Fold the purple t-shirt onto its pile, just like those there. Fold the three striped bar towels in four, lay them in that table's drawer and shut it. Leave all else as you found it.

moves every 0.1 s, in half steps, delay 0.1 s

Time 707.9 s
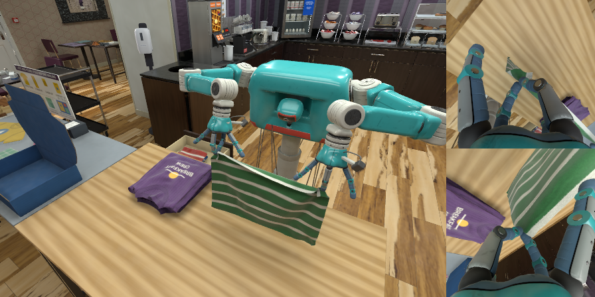C533 R492619418486596475454471416000t500496621i596500608m500508622r405500610e464578494 L571621373488597478453474416000t500505623i576500622m500494624r419500620e648584396

hold
hold
R494506490 L497502490498500501500
R488514479 L491506480497500502500
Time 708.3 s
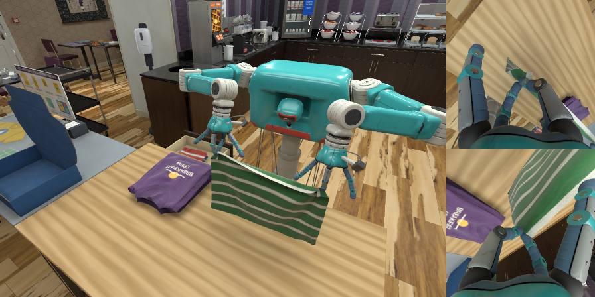C533 R492619418486596475454471416000t500496621i596500608m500508622r405500610e464578493 L571621373487597477453474416000t500505623i576500622m500494624r419500620e648584396

R485524479 L489516478497498502500
R488530484 L494522485495498503500
R499538498499500498500 L502532499
R507540512501500497500 L507538512500500500500
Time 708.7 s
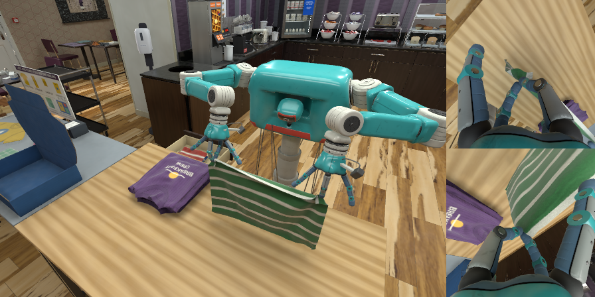C533 R489626414486596475454471416000t500496621i596500608m500508622r405500610e465582492 L569625369486596474454471416000t500505623i576500622m500494624r419500620e647587395

R511534522502500499500 L513534522503500498500
R515524529502500499500 L515526529
R520516537503500498500 L521516536504500500500
R524510541 L525510543
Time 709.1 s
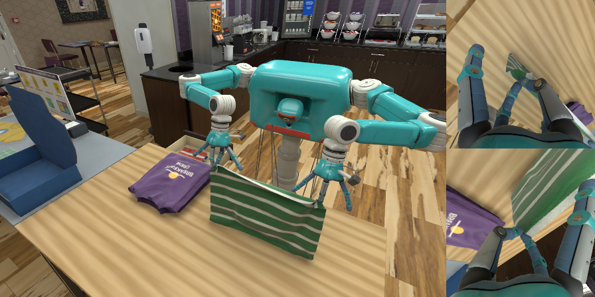C533 R492633419487596476454473416000t500496621i596500608m500508622r405500610e462585494 L572633373487596476454473416000t500505623i576500622m500494624r419500620e651590396

R524508544504500500500 L527506545503500498500
R524510544504500500500 L524510544
R523512542503500498500 L522512541503500498500
R521516539503500498500 L521516539505500497500
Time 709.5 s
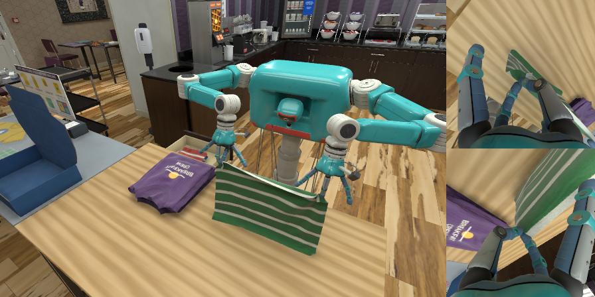C533 R497636428488597479453476415000t500496621i596500608m500508622r405500610e460586498 L577636383488597478453475415000t500505623i576500622m500494624r419500620e656591396

R521520536503500498500 L521520539
R521524536503500498500 L521524536503500498500
R521526536503500498500 L520526534503500498500
R519526535503500498500 L519528535503500498500
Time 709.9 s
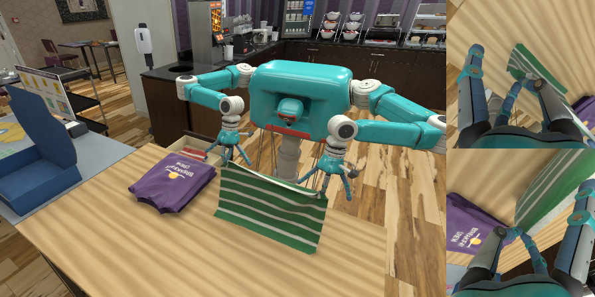C533 R501641436490598481453478414000t500496621i596500608m500508622r405500610e458589500 L581641390490598481453479414000t500505623i576500622m500494624r419500620e659593397

R518528534503500498500 L519528535503500498500
R519526533503500498500 L520526534503500498500
R520526534503500498500 L520526534503500498500
R519528535503500498500 L520526534503500498500
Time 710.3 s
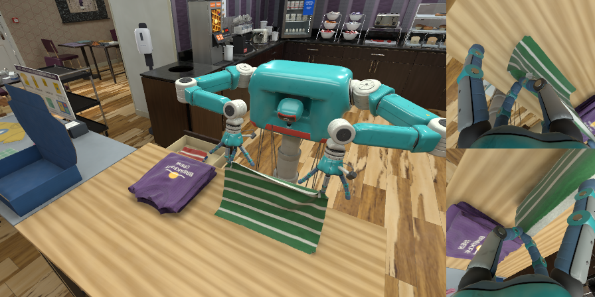C533 R505647443491598484453481414000t500496621i596500608m500508622r405500610e457592501 L585647398491598484453481414000t500505623i576500622m500494624r419500620e662596398

R518528534503500498500 L518528534503500498500
R518528534503502498500 L518528534503500498500
R519528533503500498500 L518528534503500498500
R519528533503500498500 L519528533503500498500
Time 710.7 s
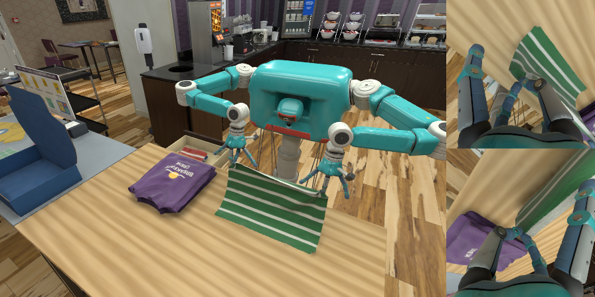C533 R509654450493599486452484414000t500496621i596500608m500508622r405500610e457597502 L589654405493599486452484413000t500505623i576500622m500494624r419500620e664600399

R519528533503500498500 L519528533503500498500
R518528534503500498500 L519526533504500500500
R517524532503500498500 L517524532504500500500
R516520528503500498500 L516520530503500498500
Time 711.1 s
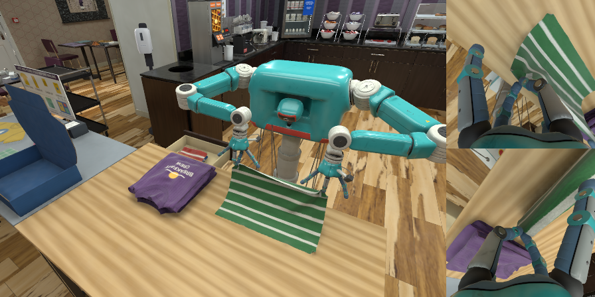C533 R513661457494599489452487413000t500496621i596500608m500508622r405500610e457601503 L593661412493599489452487413000t500505623i576500622m500494624r418500620e667604400

R512516521 L513516522e501502502
R509510515502500499500 L509510515502500499500e503500501
R505504509 L505502509502500499500
hold
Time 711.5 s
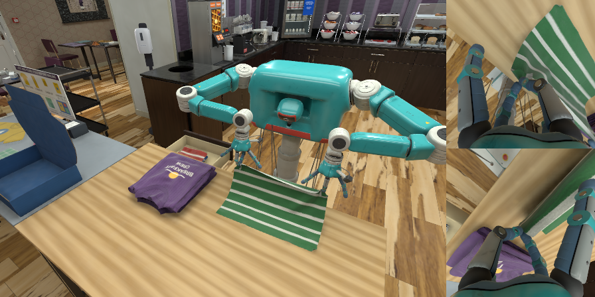C533 R516664461495599490452489413000t500496621i596500608m500508622r405500610e457603504 L595664416495599491452489413000t500505623i576500622m500494624r418500620e667605401

hold
hold
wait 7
R495498491498500501500 L495498491498500501500
R488498479497500502500 L491500480495500503500
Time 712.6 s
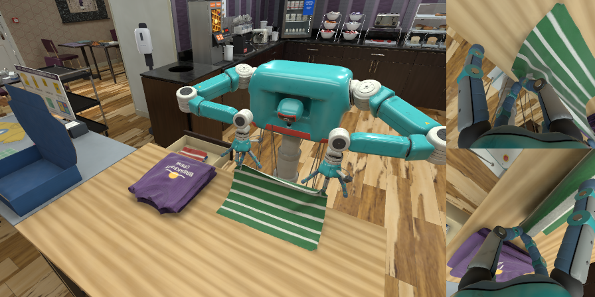C533 R515664461495599490452489413000t500496621i596500608m500508622r405500610e457603504 L595664416495599491452489413000t500505623i576500622m500494624r418500619e667605401

R482500469493500504500 L484502470493500504500
R478502462491500505500 L481504465491500505500
R477506460492500507500 L479506464490500503500
R478508462491500505500 L480510463490502503500
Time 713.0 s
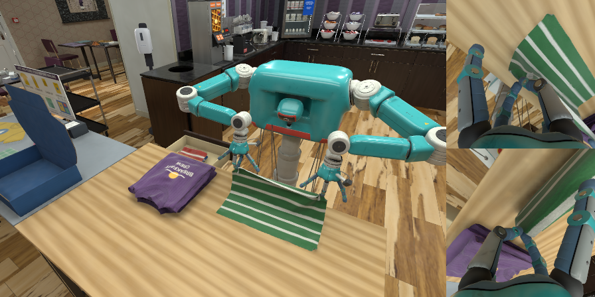C533 R511665453492599486452484414000t500496621i596500608m500508622r405500610e457603503 L592665409492599485453483413000t500505623i576500622m500494624r418500619e666605400

R480514463491500505500 L480514463491500505500
R479520464491500505500 L481520465491500505500
R479524464493500504500 L481522465491500505500
R480524466493500504500 L482524466493500504500
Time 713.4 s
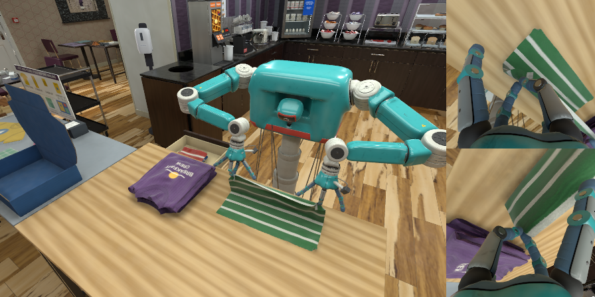C533 R506669445489597480453477415000t500496621i596500608m500508622r405500610e459605502 L587669401489597479453477415000t500505623i576500622m500494624r418500619e664608400

R482526466493500504500 L482526469493500504500
R482526466493500504500 L482528469493500504500
R482528469493500504500 L483528468493500504500
R482528469493500504500 L483528468493500504500
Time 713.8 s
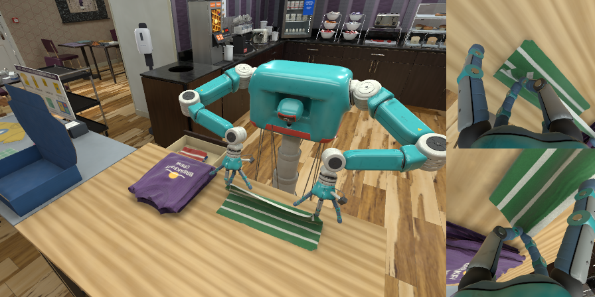C533 R502675437486596475454472416000t500496621i596500608m500508622r405500610e460608500 L583676393486596475454471416000t500505623i576500622m500494624r417500619e661612401

R484530470492500502500 L484528470493500504500
R484530470492500502500 L485530471493500504500
R485528474493500504500 L487530475493500504500
R487524478493500504500 L488526479493500504500
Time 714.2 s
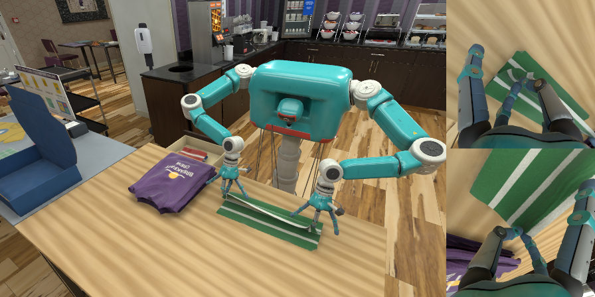C533 R498683430484594471454466418000t500496621i596500608m500508622r405500610e463612499 L579683386484594470454466418000t500505623i576500622m500493624r417500619e658616401

R491520485495500503500 L491518485495500503500
R494514490497500502500 L494512490497500502500e493502500
R497506495 L497506495
hold
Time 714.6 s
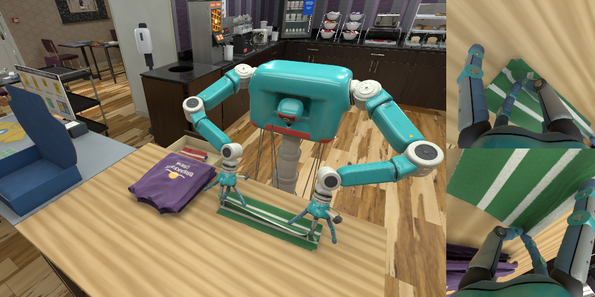C533 R496687426482593468455463419000t500496621i596500608m500508622r405500610e464614498 L577687383482593467455463419000t500505623i576500622m500493624r417500619e657618402

hold
hold
hold
hold
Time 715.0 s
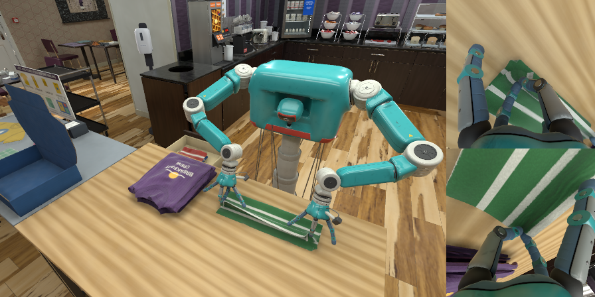C533 R496687426482593468455463419000t500496621i596500608m500508622r405500610e464614498 L577687383482593467455463419000t500505623i576500622m500493624r417500619e657618402

R501496502 L502496503
R503488505 L504488507
R505480509 L507480512502500499500
R507474512502500499500 L510472517
R510472517503500498500 L513468522502500499500
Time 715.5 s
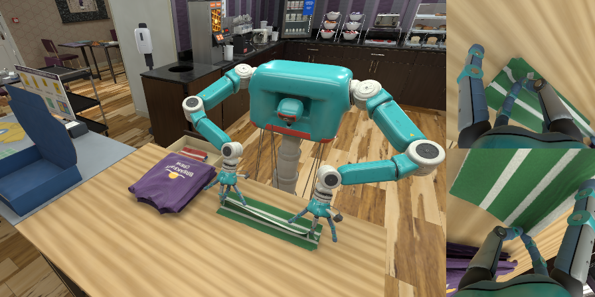C533 R497684428482593468455463419000t500496621i596500608m500508622r405500610e463612499 L579684385482593468455463419000t500505623i576500622m500493624r417500619e658616401

R511470522503500498500 L514470524503498498500
R512470523 L514472527
R514470524503500498500 L516474530503500498500
R517472529505500497500 L520476534505500497500
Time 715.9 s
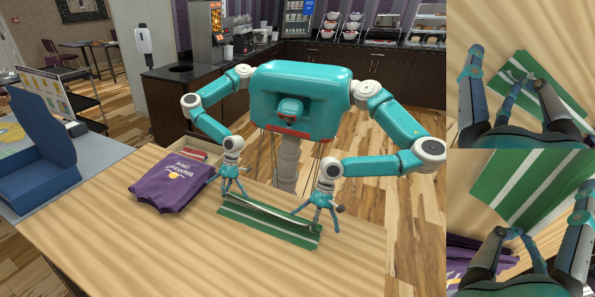C533 R499678432483594470455466418000t500496621i596500608m500508622r405500610e461609500 L582678391484594470455466418000t500505623i576500622m500493624r417500619e661613401

R519472533505500497500 L521478536505500497500
R518476534505500497500 L521482536505500497500
R511486522 L513492525
R503500505503500498500 L505504509503500498500
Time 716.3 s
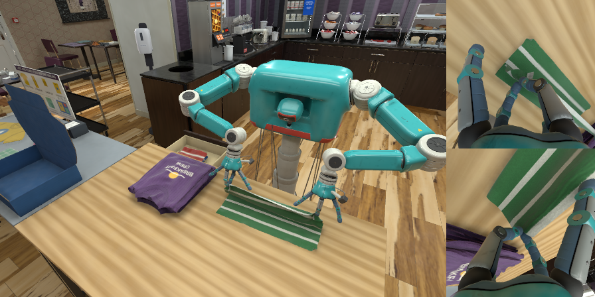C533 R503674439485595473454469417000t500496621i596500608m500508622r405500610e459607501 L586675397485595473454469416000t500505623i576500622m500493624r417500619e664612401

R494512490500500500500 L497514495500500500500
R489520478497500502500 L491518485497500502500
R486520473495500503500 L488516479495500503500
R484520472495500503500 L488516477495500503500
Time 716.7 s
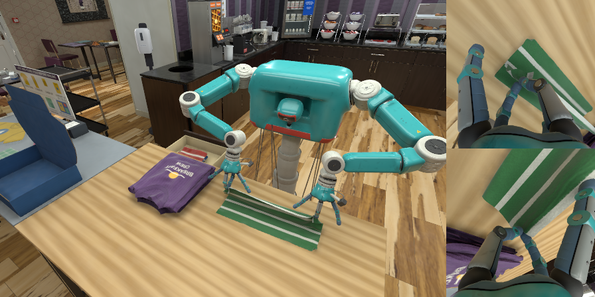C533 R501678434484595472454468417000t500496621i596500608m500508622r405500610e461609500 L584679394485595472455468417000t500505623i576500622m500493624r417500619e663614402

R486522476495500503500 L489516478495500503500
R487524478495500503500 L489518481495500503500
R488526479495500503500 L489522481495500503500
R490528483497500502500 L490526483495500503500
